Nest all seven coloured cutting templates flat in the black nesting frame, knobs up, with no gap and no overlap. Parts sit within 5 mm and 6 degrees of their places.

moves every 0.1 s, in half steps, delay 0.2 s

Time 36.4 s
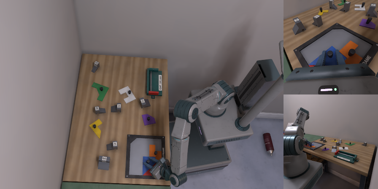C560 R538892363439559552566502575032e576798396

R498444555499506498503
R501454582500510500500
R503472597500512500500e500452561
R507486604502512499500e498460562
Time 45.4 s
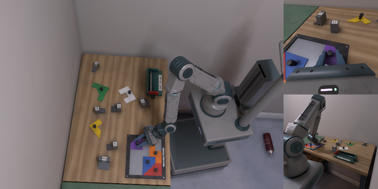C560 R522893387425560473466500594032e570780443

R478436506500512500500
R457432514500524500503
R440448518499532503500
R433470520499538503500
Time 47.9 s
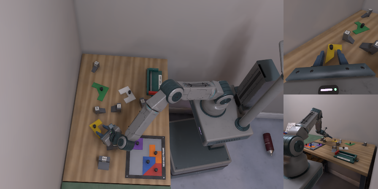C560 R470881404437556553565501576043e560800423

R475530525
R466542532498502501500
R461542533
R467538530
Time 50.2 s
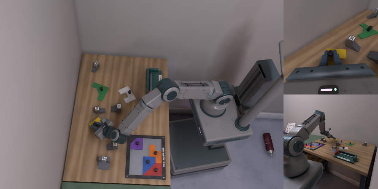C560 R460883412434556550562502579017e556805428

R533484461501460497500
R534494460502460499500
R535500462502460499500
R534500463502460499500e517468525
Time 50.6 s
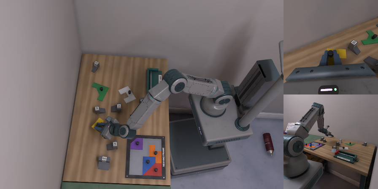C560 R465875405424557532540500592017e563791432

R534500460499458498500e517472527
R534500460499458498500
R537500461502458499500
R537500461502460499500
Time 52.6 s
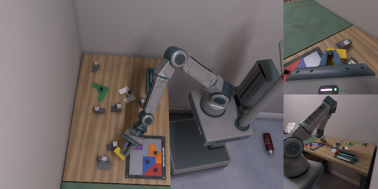C560 R505875365455557432414493551017e565787465

R545500466498460501500
R546498465501460502500
R546500465501458502500
R545502466498458501500
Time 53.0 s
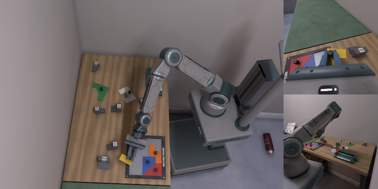C560 R515875357478557421403492521017e560798472

R544516468498460501500
R542528472498464501500
R531544478500474500500
R519558489500484500500e477560493
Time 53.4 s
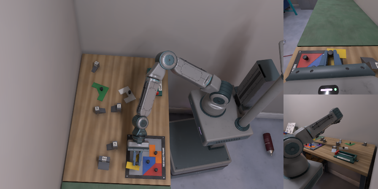C560 R523877352498557418401491496017e556806473

R507552496e483550499
R502538499
R500518500
hold
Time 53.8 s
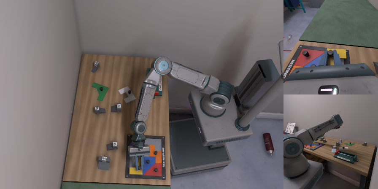C560 R526888349506557418401491486017e551818472

hold
hold
R500504504
R499510510
R499512510501502502500
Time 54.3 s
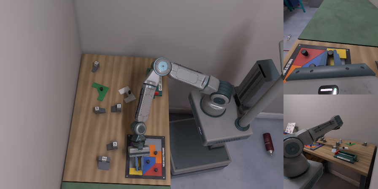C560 R526889349506557418401491486017e551819471

R500512504
R505508497502500499500
R507504496
R503502498500500496500
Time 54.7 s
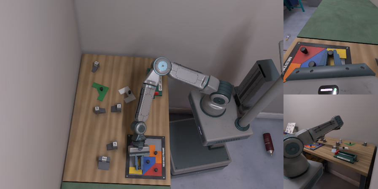C560 R526891351505558418401490487017e550820472

R500504500499500491500
R497504499500500488500
R497504499500500488500
R499502498
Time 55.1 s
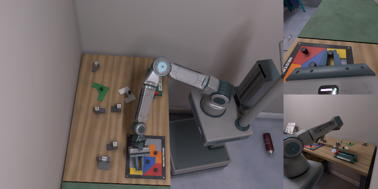C560 R526892350507557418401493487017e550821472

R499502498
hold
R499500498
hold
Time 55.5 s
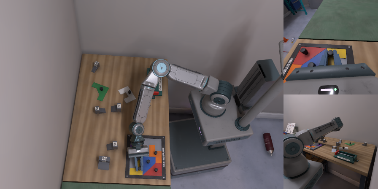C560 R526893350510557418401499487017e549823471

hold
R500500500500500500514
hold
hold
hold
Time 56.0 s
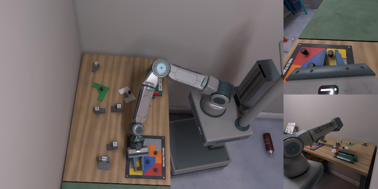C560 R526893350510557418401499487031e549823471

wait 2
R500482500
R498460504500502500500
R489438523500510500500
R479430546500520500503
R471444567500530500500
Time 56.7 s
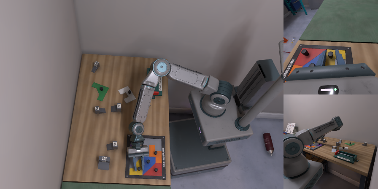C560 R526888350509557418401499488031e551817473

R466466579499536498503
R462488587499540498500
R461496589500540500503
R461500589500540500500
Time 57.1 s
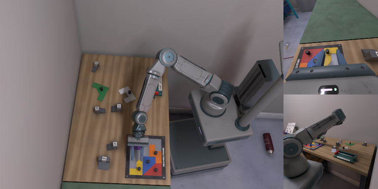C560 R521878362495557418400499506037e558807481

R463500588500538500500
R461500589500538500500
R462500591502538499500
R462500591502540499500
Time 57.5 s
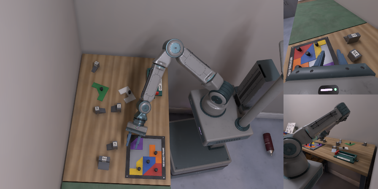C560 R512878383470556423407499536040e568799494

R462500591500540500503e536470520
R464500590500540500500
R463500593500540500500
R463500593500540500500
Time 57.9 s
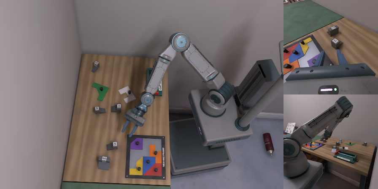C560 R504878401450556434420500560043e575793498

R464502595500540500500
R466502594500538500500
R466500594500538500500
R464500595502540499500
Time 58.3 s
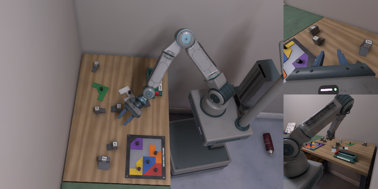C560 R498878418436556448437500578043e580790500

R464500595502540499500e512474486
R466500594501540502500e508478486
R467502595501540502500
R468502597500540500500
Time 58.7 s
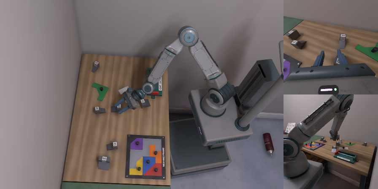C560 R490878440423556470464500593043e584785500

R468500594502540499500
R471500590502538499500
R472502585500536500500
R476508576500530500500
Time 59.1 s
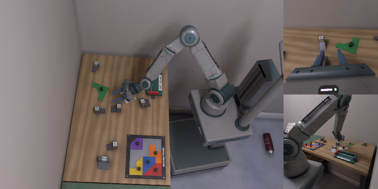C560 R485878457418556489487501599043e584783498

R484512562500526500500
R489514540503518501500
R492516526503512501500
hold
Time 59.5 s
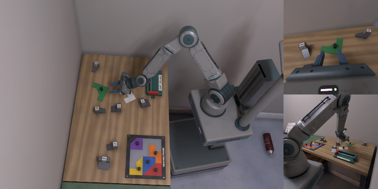C560 R480879472418556507509501600043e582783496

hold
hold
hold
hold
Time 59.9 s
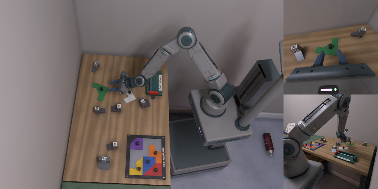C560 R479881475418556512514500599043e581785496

R487510501
R472522503
R454536505
R447540505
R448538503
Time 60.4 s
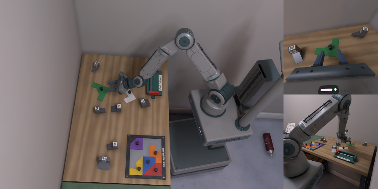C560 R475884476418556512515500599043e578787496

R455530504498500501491
R467520504
R479514504
R491508501
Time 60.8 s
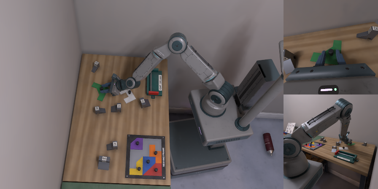C560 R465891477418556512514501599034e571797496

hold
hold
R500500500500500500466
hold
hold
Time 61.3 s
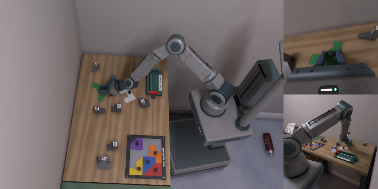C560 R463892477418556512514501599034e569799496

hold
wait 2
R500480500
R501456497500498500500
R508428483501492502500
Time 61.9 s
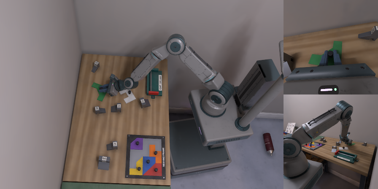C560 R463892477418556511514501599017e569799496

R518420464500482500500
R526432442500472500500
R532454426498464501500
R537480419498460501500
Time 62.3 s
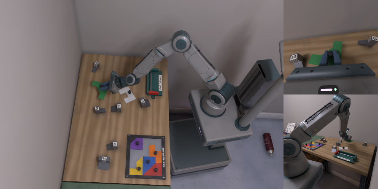C560 R466877470417556502503500600017e576788494

R539492418497460502500
R541498417497460502500
R542498418497460502500
R542498418498458501500
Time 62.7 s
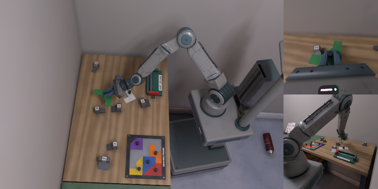C560 R473875456418555482479501598017e580787498

R541500417498458501500
R541498417498460501500
R543498417498460501500
R544498419498460501500
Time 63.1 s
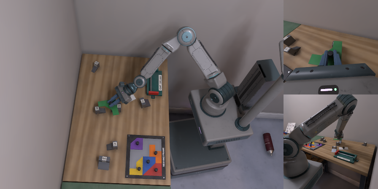C560 R481875439426554459453501588017e582792505

R544498419496460500500
R544500419496460500500
R545498421498460501500
R545498421498460501500
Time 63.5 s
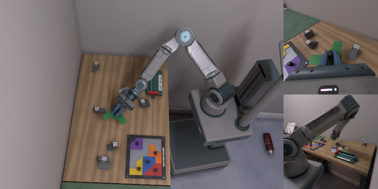C560 R490874423440553440430502572017e580797508

R546498422497460499500
R546500422497460499500e473536493
R546500422497460499500
R546498422497460499500
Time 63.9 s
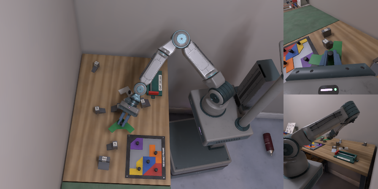C560 R499874407459552425413503549017e576803508

R547498424497460499500
R546498425498460501500
R547500427498460501500
R547502427499460498500e459534459
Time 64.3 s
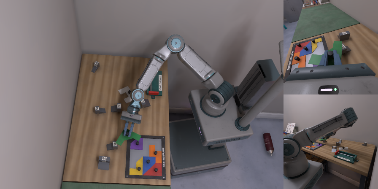C560 R508874391482552416403503523017e569810505

R550504428499462498500
R546518430499462498500
R541532437497466499500
R528550457497476499500
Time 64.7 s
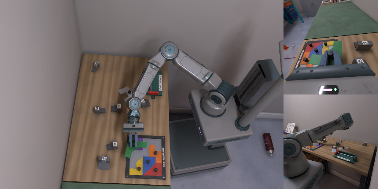C560 R518875376505551414400504496017e561816496

R514556480
R506548494500496500500
R502534499
R501518502
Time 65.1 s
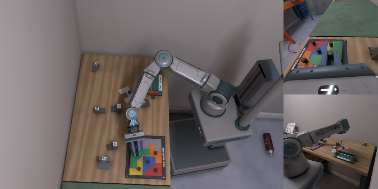C560 R523885368518550415402504482017e555825489

hold
hold
hold
R499502503
R499506505e501510506
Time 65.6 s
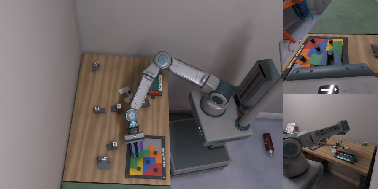C560 R523888368518550416402504481017e554828488

R499510505500502500500e500510504
R498510504e499510503
R497508502e499508503
R496504505
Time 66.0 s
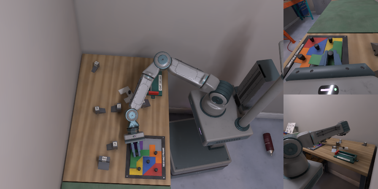C560 R523890369518550416402504482017e554829489

R498504504504500502500
R500506500509500506500
R502508496510500508500
R502508496508500509500
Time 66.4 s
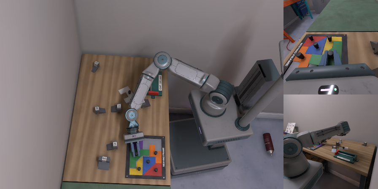C560 R522891370517552416402503482017e554830489

R501506497506500506500
R500502496
hold
hold
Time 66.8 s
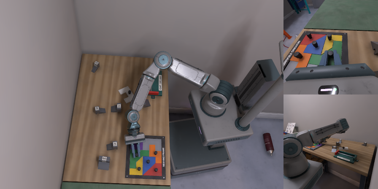C560 R522893369514557419402499482017e554825486

R502500499500500500514
hold
hold
hold
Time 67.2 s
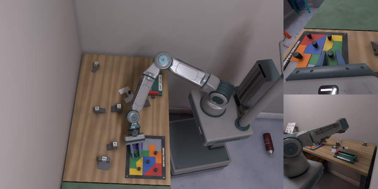C560 R522893369514557419402499482031e554824486

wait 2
R498482501
R498460504
R493436523500508500500
R486430546503518501503
R478442575504528500500e550436556
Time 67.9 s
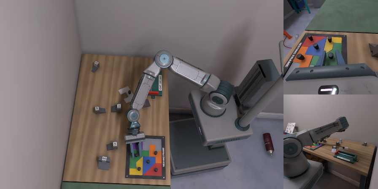C560 R522888369514557419402499482031e554822486

R476464592504534500503
R475484602504538500500
R477494605507538500500
R481500603506538499500
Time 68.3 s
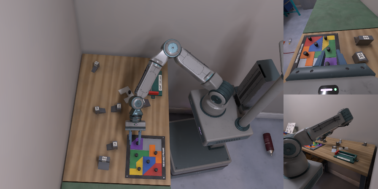C560 R517877388495560420400499506037e567807499

R482502605506538499505
R487502606506538499500
R489500605508538498500
R494502605507538496500
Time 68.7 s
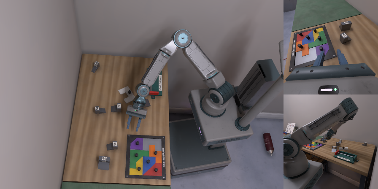C560 R514877406477563426404499529042e577799506

R495502606505538497500
R499502606505538497500
R501500605505538497500
R504500603507540496500
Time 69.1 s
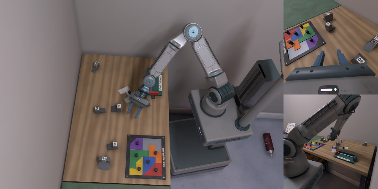C560 R513878428460566437416500554042e590790511

R507502604504540495500
R509502602504538495500
R511502603504538495500
R513500598504536495500
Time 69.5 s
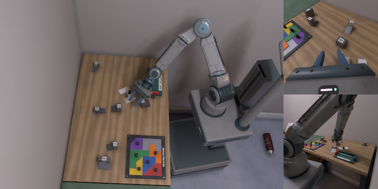C560 R514878449446569452434500575042e602782513

R516500591504534495500
R515502578504530495500
R514502562502524496500
R509500541501518497500
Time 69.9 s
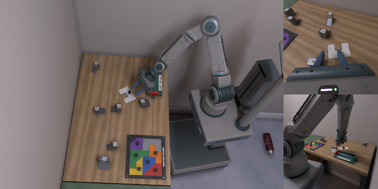C560 R517878469438572468454500589042e612777512

R506500529501512497500
R502500515
hold
hold
